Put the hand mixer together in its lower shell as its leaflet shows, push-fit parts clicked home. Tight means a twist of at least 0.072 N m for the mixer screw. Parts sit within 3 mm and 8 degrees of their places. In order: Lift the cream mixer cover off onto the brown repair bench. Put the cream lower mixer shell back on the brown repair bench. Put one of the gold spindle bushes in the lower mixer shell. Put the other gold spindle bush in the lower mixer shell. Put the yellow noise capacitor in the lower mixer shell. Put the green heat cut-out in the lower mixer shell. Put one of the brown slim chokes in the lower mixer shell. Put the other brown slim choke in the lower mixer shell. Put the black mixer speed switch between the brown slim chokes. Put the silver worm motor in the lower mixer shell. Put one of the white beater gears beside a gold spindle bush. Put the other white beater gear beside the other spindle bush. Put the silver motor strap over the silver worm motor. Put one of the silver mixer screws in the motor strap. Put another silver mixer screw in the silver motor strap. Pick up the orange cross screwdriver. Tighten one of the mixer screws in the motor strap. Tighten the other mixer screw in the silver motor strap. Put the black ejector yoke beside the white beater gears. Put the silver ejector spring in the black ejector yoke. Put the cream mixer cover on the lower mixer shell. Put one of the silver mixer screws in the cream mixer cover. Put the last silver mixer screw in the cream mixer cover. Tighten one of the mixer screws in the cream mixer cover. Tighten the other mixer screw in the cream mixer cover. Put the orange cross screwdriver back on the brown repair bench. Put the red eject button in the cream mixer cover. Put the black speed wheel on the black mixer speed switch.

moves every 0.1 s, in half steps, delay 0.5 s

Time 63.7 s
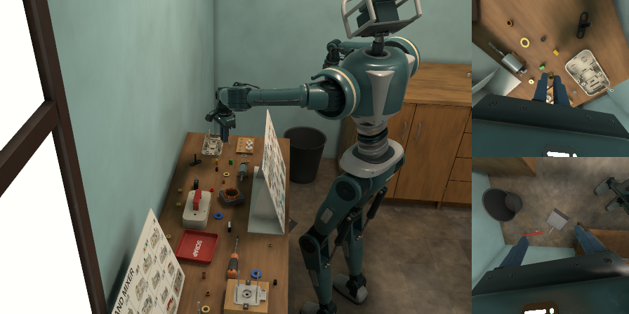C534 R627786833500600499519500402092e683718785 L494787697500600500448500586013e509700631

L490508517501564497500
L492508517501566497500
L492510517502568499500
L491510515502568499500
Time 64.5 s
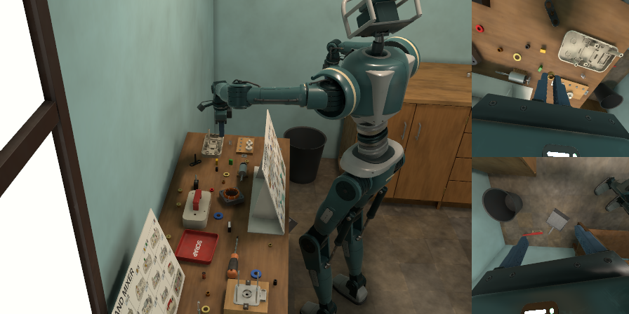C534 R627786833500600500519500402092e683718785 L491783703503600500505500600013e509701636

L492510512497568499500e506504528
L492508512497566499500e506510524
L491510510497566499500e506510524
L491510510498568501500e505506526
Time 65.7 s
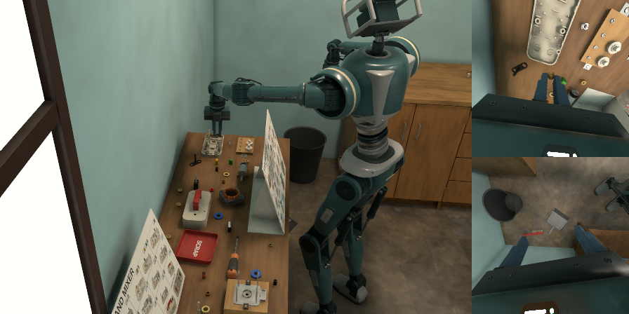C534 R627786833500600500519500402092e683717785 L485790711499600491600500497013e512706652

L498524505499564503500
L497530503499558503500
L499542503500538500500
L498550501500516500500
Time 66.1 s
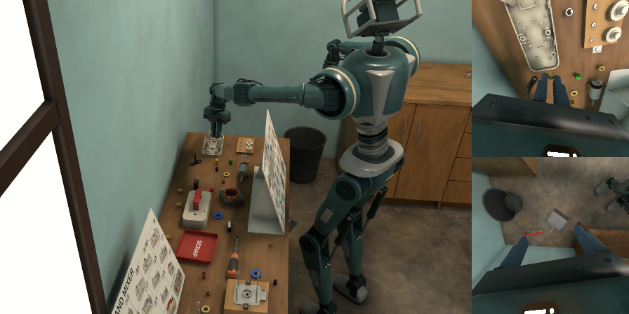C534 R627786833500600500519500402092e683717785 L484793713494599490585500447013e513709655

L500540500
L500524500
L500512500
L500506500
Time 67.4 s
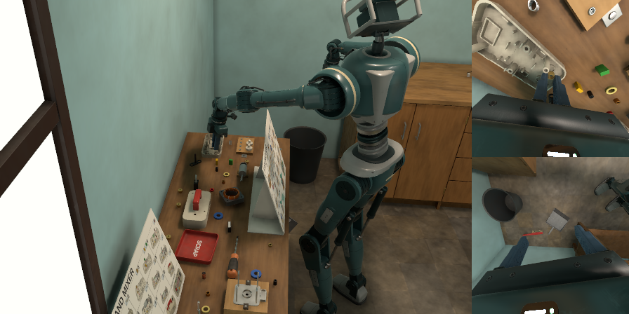C534 R627786833500600499519500402092e683717785 L483808714488599494544500410013e517717658

L501508502
L498508501
L498508501
L500508500
L500508500
L500508500
L500508500
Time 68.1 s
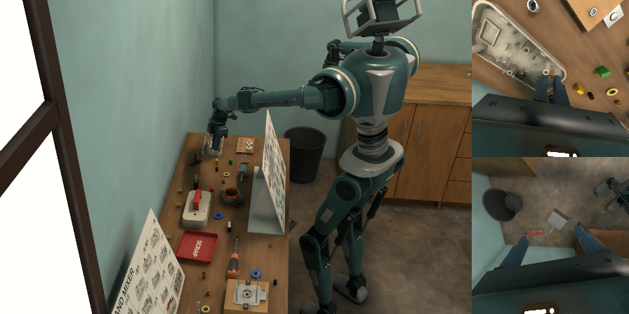C534 R627786833500600499519500402092e683717785 L483810715488599494544500410013e517718659

L500508500500502500500
L500510500
L500510500
L500508500
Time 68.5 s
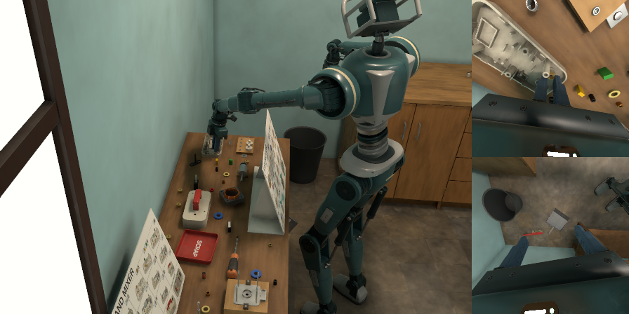C534 R627786833500600500519500402092e683717785 L482811715488599494544500410013e518719660

L501506502
L500506500
L500500500
L499500498
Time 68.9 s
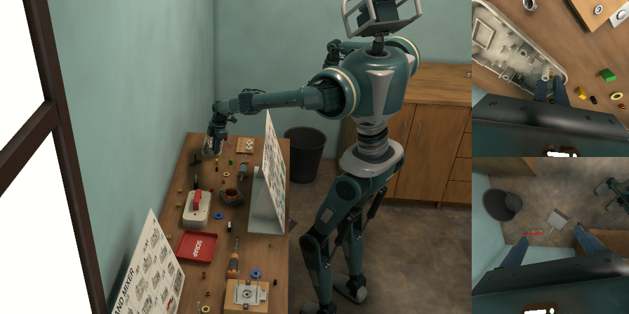C534 R627786833500600500519500402092e683717785 L483814714488599494543500410013e519721660

L499500498
hold
hold
hold
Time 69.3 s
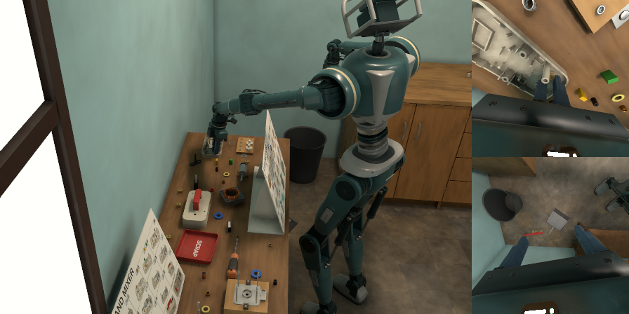C534 R627786833500600500519500402092e683717785 L483814715487599494543500410013e519722661

L500500500500500500510
L500500500500500500506
hold
hold
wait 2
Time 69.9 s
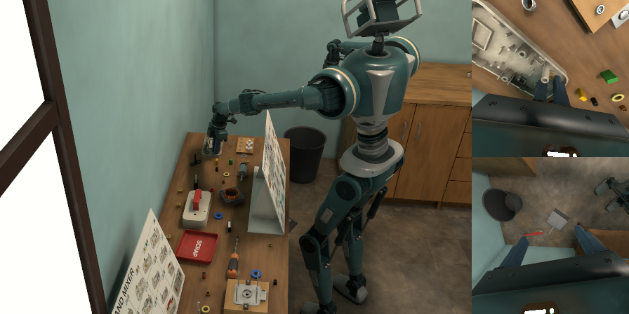C534 R627786833500600499519500402092e683717785 L483814715487599494543500410013e519721661

L500498500
L500488500
L500474500
L500458500501500497500
L502442499504500494500
L503426501504500489500
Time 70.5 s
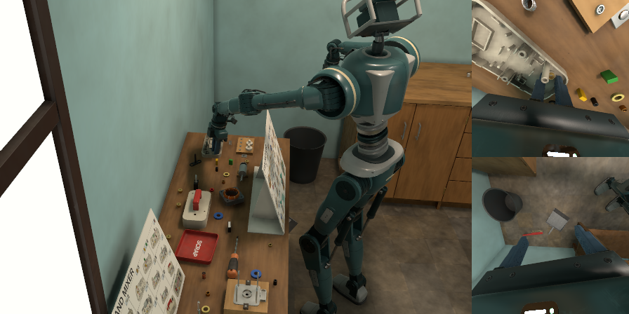C534 R627786833500600500519500402092e683717785 L483814715487599494543500410019e519721661

L503414501505500487500
L503416501505500487500
L503426501504500489500
L503446501503500492500
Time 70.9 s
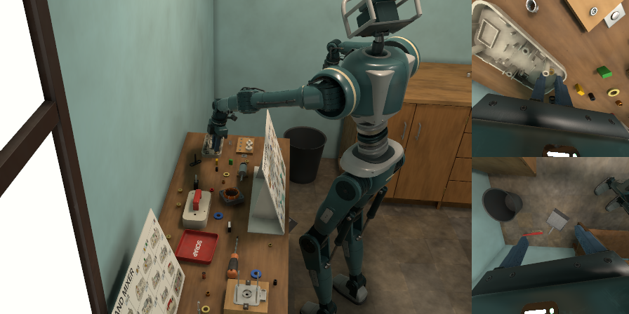C534 R627786833500600499519500402092e683717785 L483809714488599494543500410019e517718658

L501466502
L500484500
hold
hold
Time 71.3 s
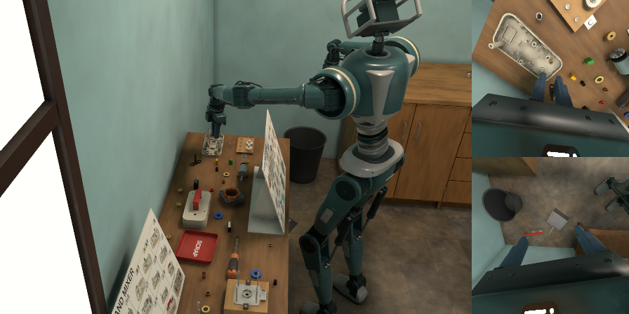C534 R627786833500600499519500402092e683717785 L483791715496600499543500410019e512708652

hold
hold
hold
L500502500
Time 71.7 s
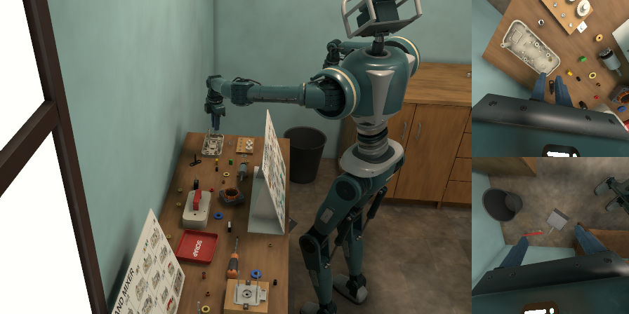C534 R627786833500600499519500402092e683717785 L483783715500600500543500410019e511705649

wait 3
B500500502
B500500509
B501500520
B501500531
B501499540
B501499548
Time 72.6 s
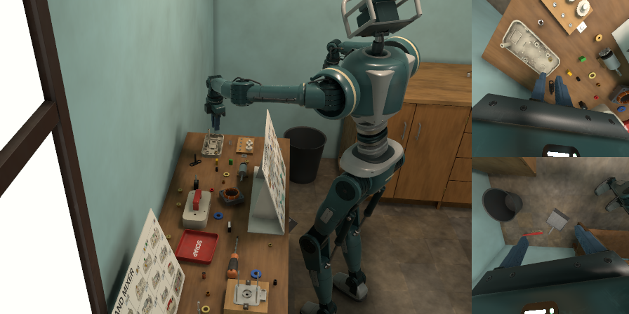C534 R627786833500600500519500402092e683717785 L484783715500600500544500410019e511705649

B502499556
B502499563
B502499568
B502500572
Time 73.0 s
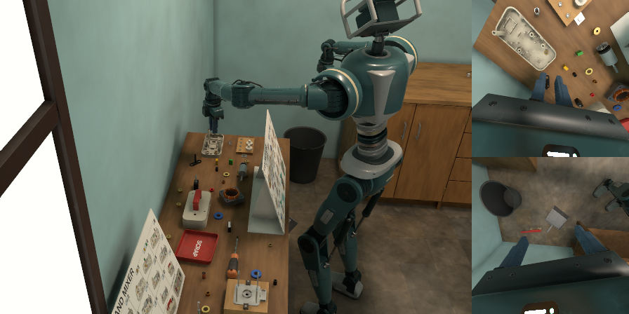C534 R617786832500600499525500403092e676717788 L481783706500600500549500413019e512705642

B502500576
B502499578
B502499578
B503499576
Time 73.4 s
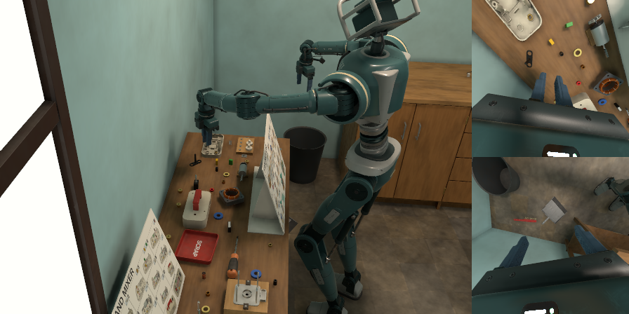C534 R589786828500600499541499409092e654717794 L475783680500600500563500422019e517705623

B503499574
B502499570
B501499565
B501499558
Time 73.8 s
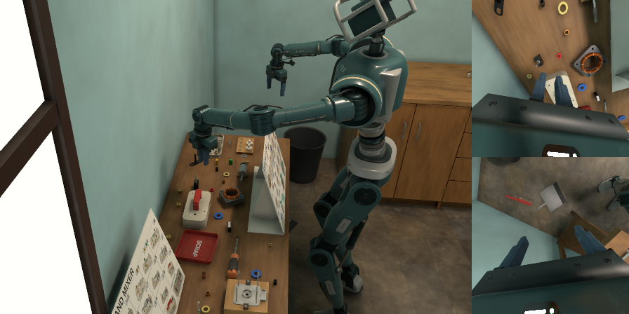C534 R551786813500600499561499421092e623717795 L475783643500600500579500439019e529705597

B502500550
L498500501 B502500543
B501500534
B500500523
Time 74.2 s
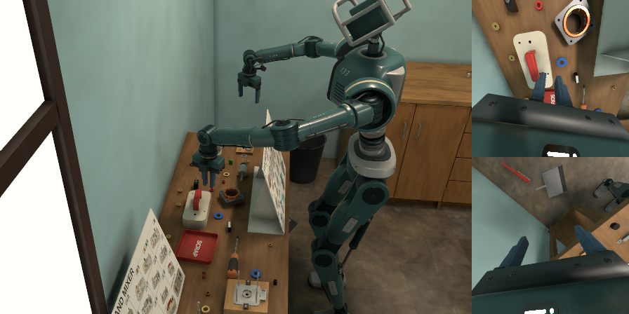C534 R518786791500600499578499437092e592717790 L483783608500600500591500458019e546705575

B500500513
hold
hold
hold
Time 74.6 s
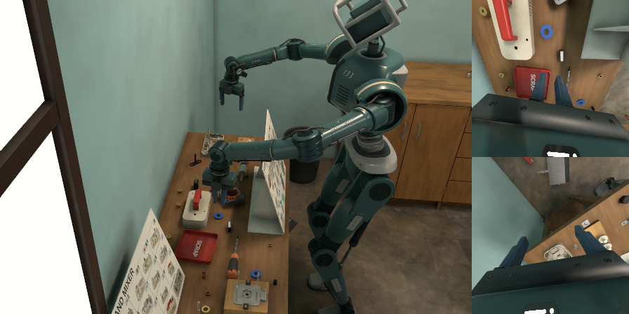C534 R499786771500600500587499450092e572717782 L493783585500600500596500474019e561705563

hold
hold
L500486500500492500500
L502470499500482500500
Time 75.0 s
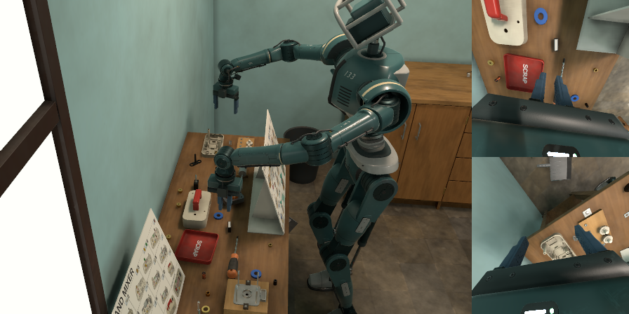C534 R494786764500600500589500454092e566717779 L497783579500600500598500478019e566705560

L511460491500472500500
L522458480500462500500
L533456470500450500500
L540456467500440500503
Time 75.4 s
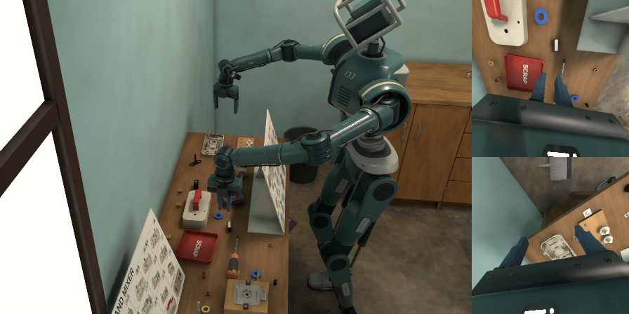C534 R494786764500600499589500454092e566717779 L497783579500600500598500479019e566705560

L544462465502434499500
L545470467502432499503
L547478468499432498500
L548486470499432498500
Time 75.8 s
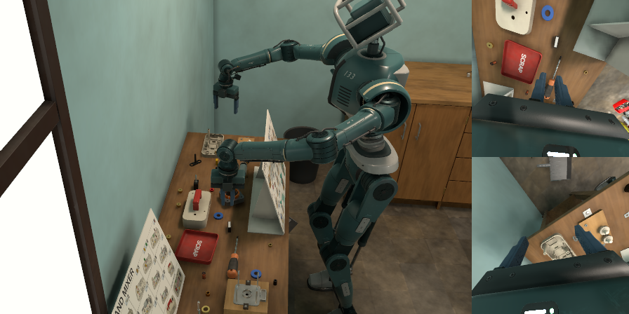C534 R494786765500600499589500454092e566717779 L501774576500600500600500504019e569700556

L549494472500432500500
L548500475500432500503e545492474
L548508479502432499500
L546518484502432499500
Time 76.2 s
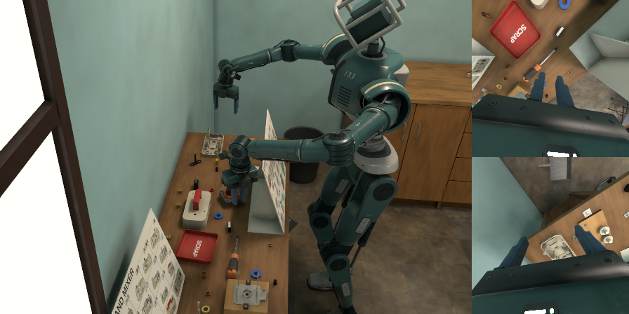C534 R494786764500600499589500454092e566717779 L511766569499600500585500552022e579696546

L545526487499432498500
L540532491499432498500
L535538495502432499500
L532542499502432499500
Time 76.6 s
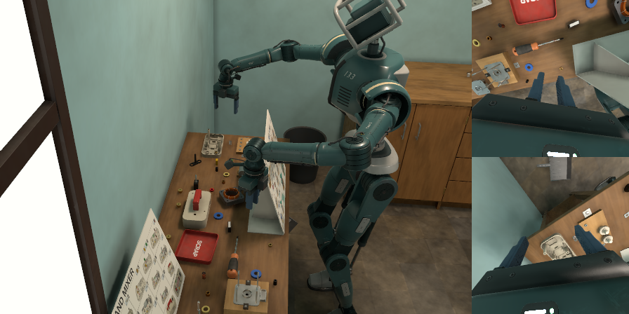C534 R494786764500600499589500454092e566718779 L521765563499600500548501588025e589694539

L528546503500432500500
L522550506500432500500e502506499
L517552510500432500500e495506502
L515554513500432500500e491514504
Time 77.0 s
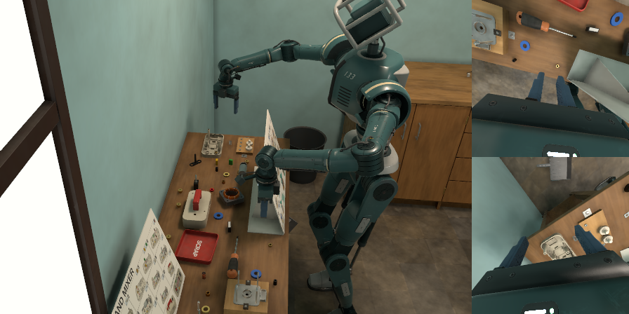C534 R494786764500600499589500454092e566718779 L531771560500600500497500600025e598696535

L514558516500432500500e489520505
L510560518500432500500e486526508
L507562521502436499500e479528511
L503564523502440499500
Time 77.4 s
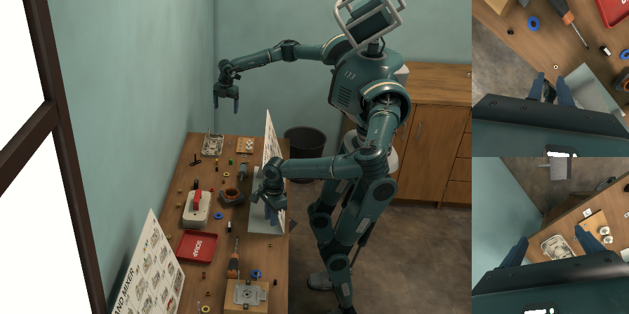C534 R494786765500600499589500454092e566717779 L537782561500600500447500585025e601698534

L498558521500448500500
L495548519500458500500
L496536515500472500500
L497524508500486500500
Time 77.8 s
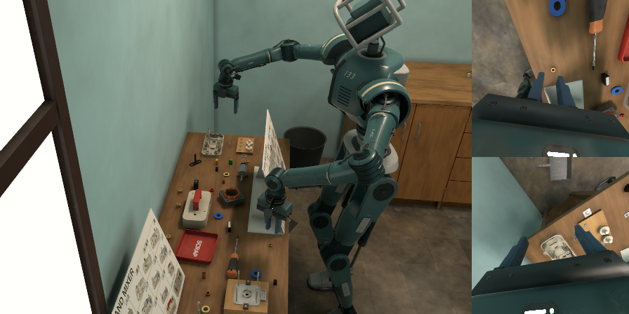C534 R494786765500600499589500454092e566717779 L539795565500600500412500548025e598703535

L497512503500494500500
L499506503500496500500
hold
hold
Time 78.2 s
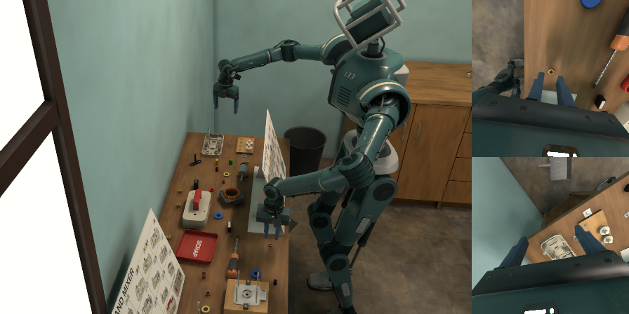C534 R494786764500600499589500454092e566718779 L539807569500600500401500513025e593709539

hold
hold
hold
hold
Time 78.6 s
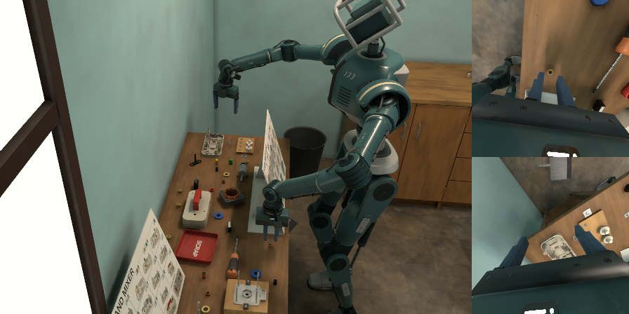C534 R494786765500600499589500454092e566718779 L538810570500600500400500508025e591711540

hold
L499512498
L500524496
L501524497
L501518497
L500514500
L500508500499500503475
L500504500
L500502500500500500500
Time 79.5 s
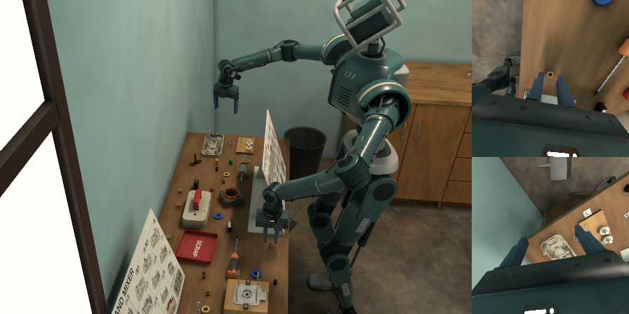C534 R494786765500600499589500454092e566718779 L538812570500600500400500508025e590712540

L500500500
hold
hold
L499486498
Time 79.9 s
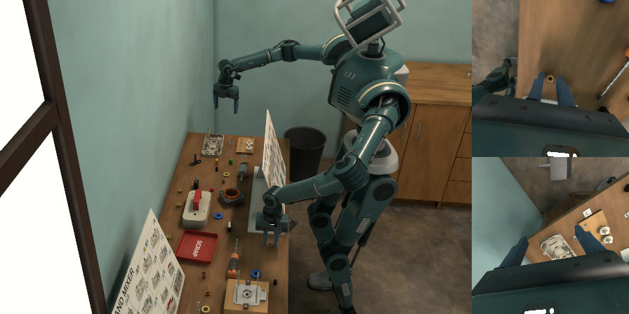C534 R494786764500600499589500454092e566718779 L538815570500600500400500508021e590714541

L499468498
L500448500
L501432502e517462484
L500412500
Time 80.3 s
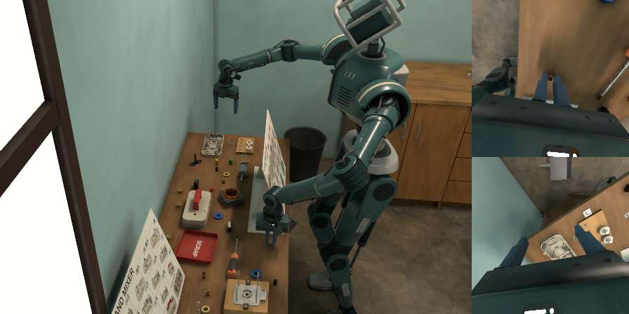C534 R494786765500600499589500454092e566718779 L539815570500600500400500508013e590714541

L500398500
L500390500
L500384500
L499384503499500498500
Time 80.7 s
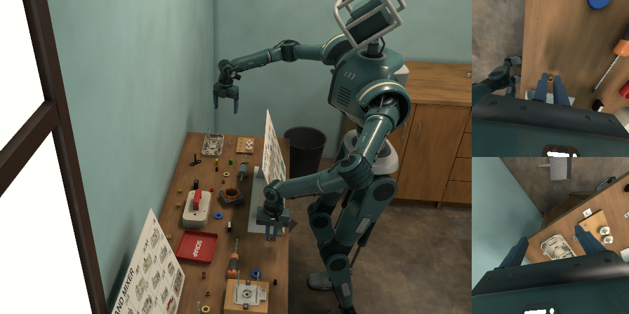C534 R494786764500600499589500454092e566718779 L539807569499600500400499508013e592711539

L498384505
L496384511e504462500
L493384514
L493384518
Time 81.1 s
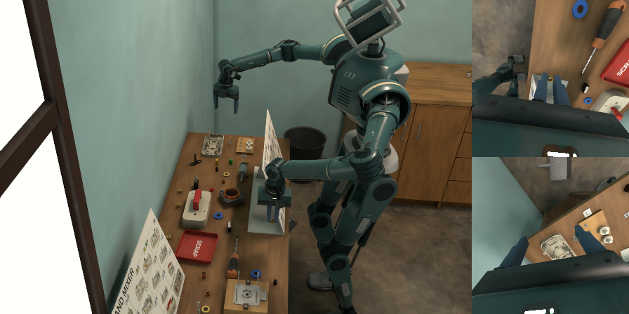C534 R494786765500600499589500454092e566718779 L539784569499600500400499508013e598702535

L492388521
L490400522
L491416519
L492442517
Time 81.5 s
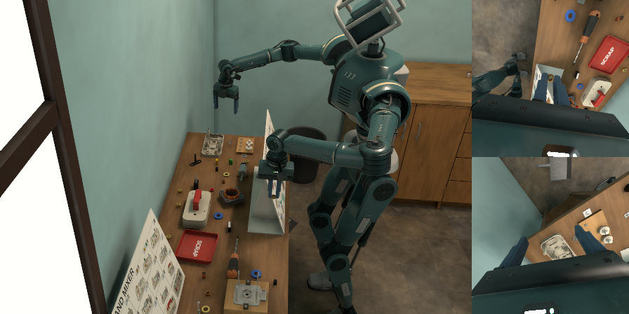C534 R494786764500600499589500454092e566718779 L538758571499600500400499508013e602694534

L495466513
L496484506
hold
hold
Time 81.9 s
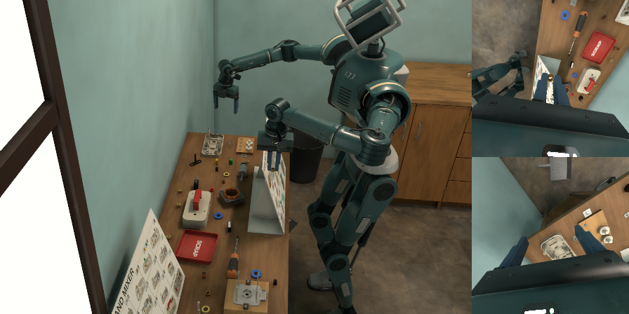C534 R494786765500600499589500454092e566718779 L536734576500600500400500508013e599687535

hold
B499498500
B498492500
L501500502 B496485500
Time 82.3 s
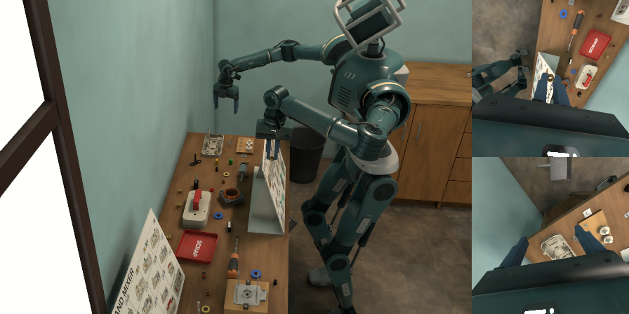C534 R494786765500600499589500454092e566718779 L535727578500600500400500508013e596684537

B494478500
B492472500
B491469500
B491470500
B492472499
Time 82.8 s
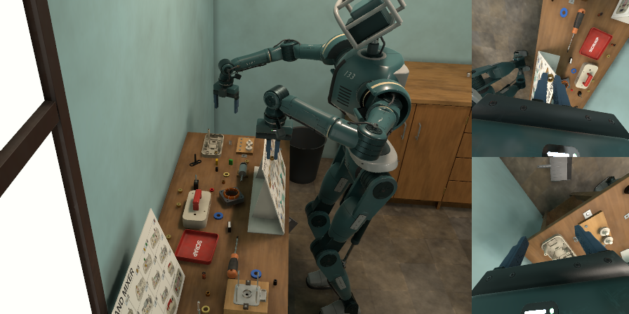C534 R495786766500600500589500454092e567718781 L535727580500600500400500508013e597684538

B493476499
B495483500
B497491501
B499498498
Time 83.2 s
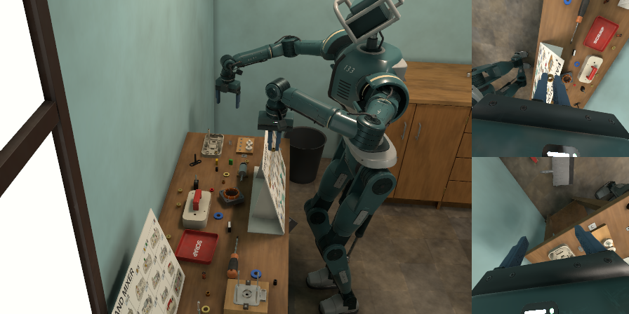C534 R497786780500600499589500454092e568718792 L537727593500600500400500508013e598684550

B500501491
B501501482
B500500472
B500499462
